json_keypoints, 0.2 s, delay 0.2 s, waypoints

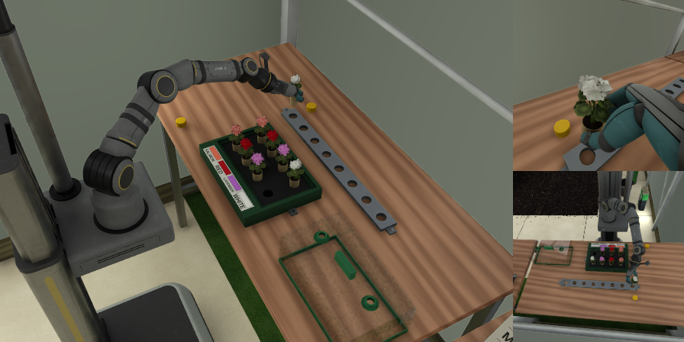R 716 195 106, 55 34 -76, 53 -85 0, 23, tips 13 19 104, 17 54 105, 3 55 105. Base. Camera -2 -985 1116, 31 64 -70, 90 -44 -1
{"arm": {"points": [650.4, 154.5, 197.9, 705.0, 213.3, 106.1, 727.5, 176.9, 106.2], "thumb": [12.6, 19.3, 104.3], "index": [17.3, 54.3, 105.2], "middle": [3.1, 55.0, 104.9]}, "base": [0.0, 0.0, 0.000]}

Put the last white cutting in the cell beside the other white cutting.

{"arm": {"points": [647.7, 151.4, 199.8, 707.0, 203.9, 108.6, 721.3, 180.5, 108.5], "thumb": [11.8, 23.2, 103.4], "index": [17.2, 51.9, 104.7], "middle": [3.1, 53.2, 104.8]}, "base": [-46.2, -69.8, 0.000]}
